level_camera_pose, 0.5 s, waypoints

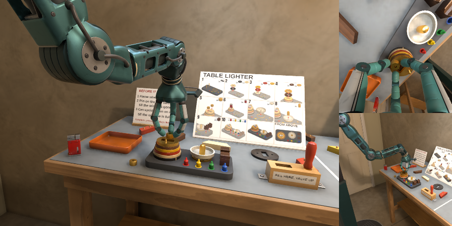R 9 208 622, -1 100 -7, -17 -7 -98, 28, tips 0 -23 152, 20 11 153, -19 11 153. Base. Camera 300, 1 24 97, 100 -4 0
R502552405499600493483493402028t500500500i500500500m500500500 B500500500

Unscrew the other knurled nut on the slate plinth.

R502553405499600494483494402027t500501500i498499500m501500500
